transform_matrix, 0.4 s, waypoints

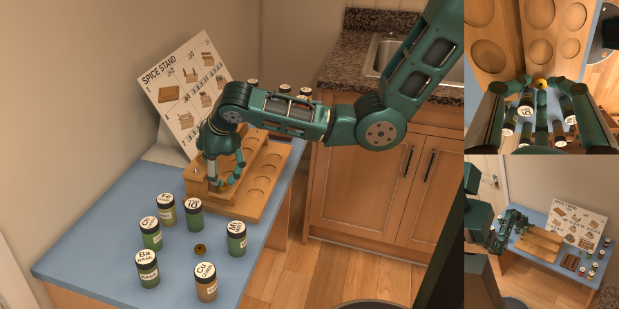R 499 -107 96, -1 0 -100, -63 77 1, 23, tips 0 -29 156, 17 10 155, -9 5 149. Base. Camera 446 626 680, 3 -82 -57, -100 -2 -3
matrix: -0.773 -0.634 -0.015 0.499 -0.634 0.774 -0.001 -0.107 0.012 0.009 -1.000 0.096; gripper: 0.023; thumb: 0.000 -0.029 0.156; index: 0.017 0.010 0.155; middle: -0.009 0.005 0.149
base: 0.000 0.000 0.000

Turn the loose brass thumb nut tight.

matrix: -0.534 -0.845 -0.002 0.500 -0.845 0.534 -0.007 -0.108 0.007 -0.002 -1.000 0.096; thumb: 0.000 -0.030 0.156; index: 0.016 0.010 0.154; middle: -0.010 0.005 0.149
